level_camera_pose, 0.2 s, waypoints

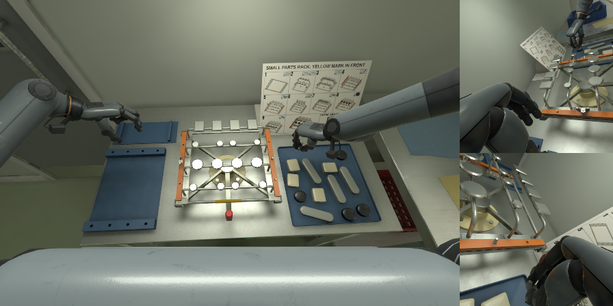R 256 627 390, 1 100 0, -70 1 71, 5, tips 16 34 124, 24 55 125, 6 56 125, -13 42 58. L -322 522 376, 23 97 -12, -76 10 -64, 50, tips 16 -13 124, 27 -80 125, 6 -80 125, -13 -40 67. Base. Head 0 60. Camera 753, 0 87 50, 100 0 0
R564657348501600500430501571005t500500500i500500500m500500500r500500500 L419631344523597488424510436050t500500500i500500500m500500500r500500500 B500500500 E500500

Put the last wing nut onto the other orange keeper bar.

R551649343500600500412500548000t501511497i500495498m500496498r500501499 L420630344523597488424510436050r500500499
